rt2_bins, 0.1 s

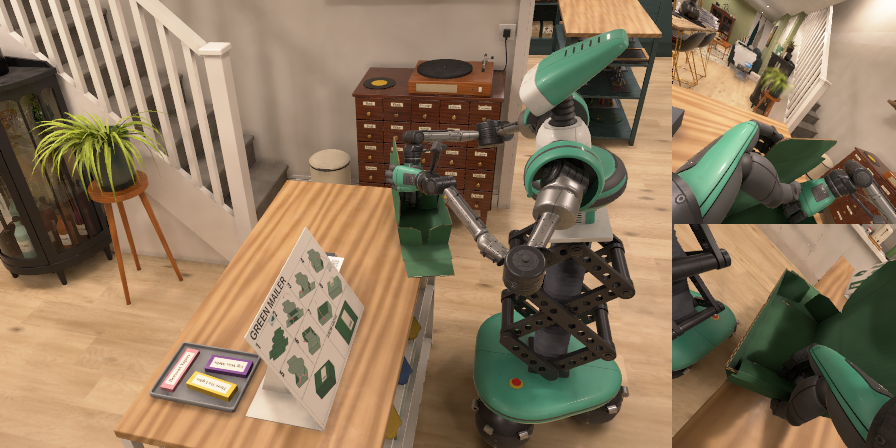R 486 -118 842, 2 -19 -98, -12 98 -19, 33, tips 15 25 124, 21 71 126, 4 74 125, -12 73 122, -27 70 109. L 492 78 1067, 11 -93 -35, -99 -11 -3, 51, tips 15 -14 124, 21 -81 125, 4 -80 125, -12 -81 122, -28 -82 109. Base. Camera 248 1603 1884, 25 -80 -55, -96 -26 -6

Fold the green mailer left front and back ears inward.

0 128 128 128 128 128 128 167 128 127 128 128 128 128 128 130 129 128 128 128 128 128 128 128 128 128 128 128 128 119 128 128 128 128 128 128 127 128 128 128 128 128 128 128 128 128 128 128
